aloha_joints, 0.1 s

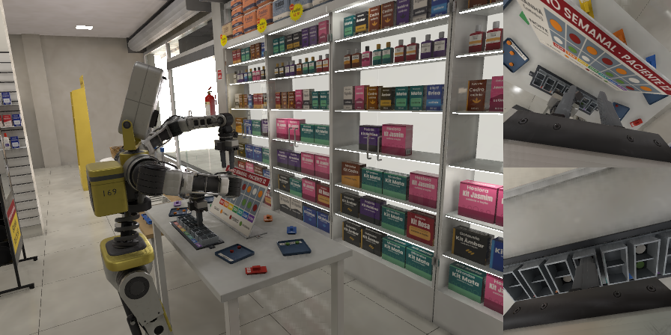R joints 75 -4 -97 94 -106 86 -80, 305 104 31, 0 0 -100, 0 -100 0, 0. L joints 116 27 -99 87 -67 94 -100, 460 99 282, 0 0 -100, 34 -94 0, 40. Torso joints 472. Base. Camera -178 -1306 589, 47 86 -20, 87 -48 -5
[2.025, 0.464, -1.731, 1.526, -1.172, 1.636, -1.748, 0.36, 1.306, -0.072, -1.688, 1.644, -1.844, 1.501, -1.402, 0.00, 0.472, 0.000, 0.000, 0.000]

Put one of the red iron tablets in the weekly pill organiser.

[2.025, 0.464, -1.731, 1.524, -1.171, 1.636, -1.749, 0.36, 1.300, -0.070, -1.695, 1.655, -1.847, 1.499, -1.392, 0.00, 0.472, 0.000, 0.000, 0.000]
